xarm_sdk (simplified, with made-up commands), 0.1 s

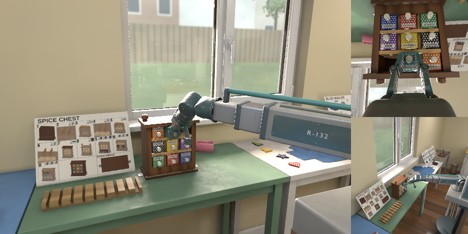R 696 332 1014, 74 1 -67, -2 100 0, 28. Base. Camera -249 652 1318, 92 -31 -23, -32 -95 0
arm.set_servo_cartesian([695.7, 332.1, 1013.5, -179.7, 48.0, -178.6])
arm.set_gripper_position(252)
base.move(0.0, 0.0, 0.0)

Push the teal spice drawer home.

arm.set_servo_cartesian([714.0, 331.9, 1013.5, -179.7, 48.1, -178.7])
